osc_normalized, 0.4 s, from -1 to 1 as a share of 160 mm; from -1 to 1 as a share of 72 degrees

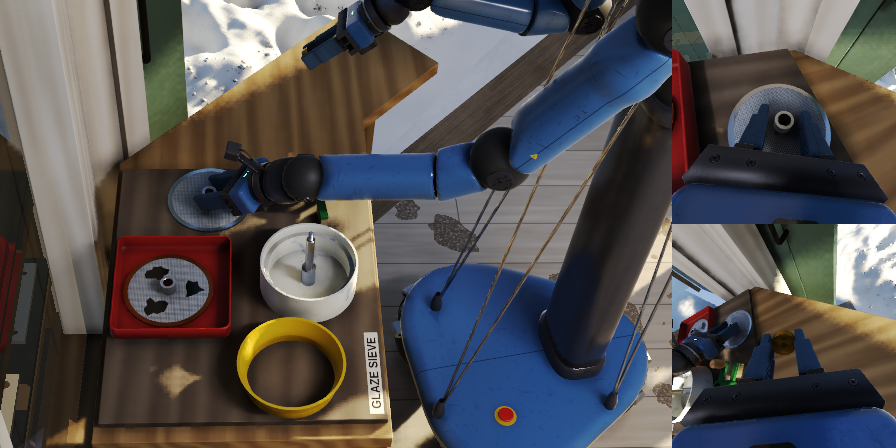R 455 -251 163, 78 -7 -62, -28 -93 -26, 31. L 671 -68 38, 63 -50 -59, -63 -78 0, 42. Camera 831 1218 1507, -19 -61 -77, -97 23 6

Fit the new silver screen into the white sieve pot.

[0.000, 0.000, 0.000, 0.000, 0.000, 0.000, 1.00, -0.003, 0.001, 0.000, -0.004, -0.006, 0.000, 0.95]
